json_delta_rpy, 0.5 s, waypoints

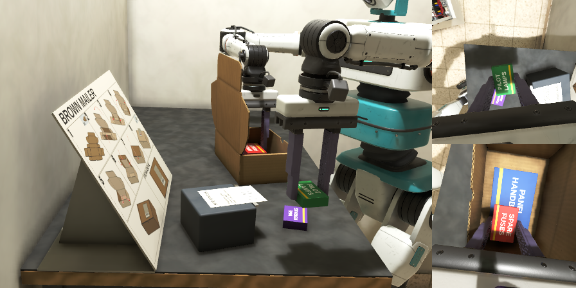R 418 -112 883, 4 13 -99, 96 -29 0, 55. L 623 336 971, 0 0 -100, 96 -29 0, 47. Camera 1147 878 1282, -50 -81 -30, -86 51 4

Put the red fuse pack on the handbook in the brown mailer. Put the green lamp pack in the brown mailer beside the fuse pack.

{"right": {"position": {"x": -0.4, "y": -0.2, "z": -3.5}, "rotation": {"roll": 0.1, "pitch": 0.1, "yaw": 0.8}, "grip": 0.55}, "left": {"position": {"x": 0.3, "y": -0.6, "z": 0.3}, "rotation": {"roll": -0.3, "pitch": -0.2, "yaw": -0.2}, "grip": 0.34}}
